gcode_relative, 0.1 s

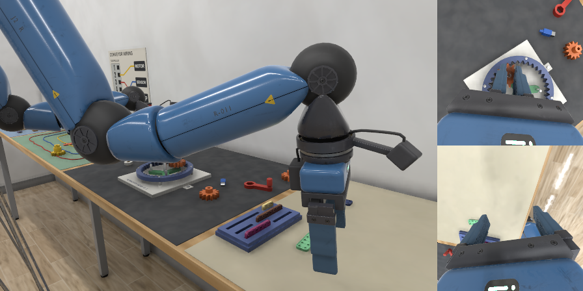R 280 -677 114, 10 -6 -99, -97 -23 -8, 94. L 560 -84 66, 36 -43 -83, -77 -64 0, 18. Base. Camera -119 -811 360, 75 61 -26, 63 -78 -4

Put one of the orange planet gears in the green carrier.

T2 G91 G1 X0.0 Y0.4 Z-1.9 A0.0 B0.0 C0.0 S0.0
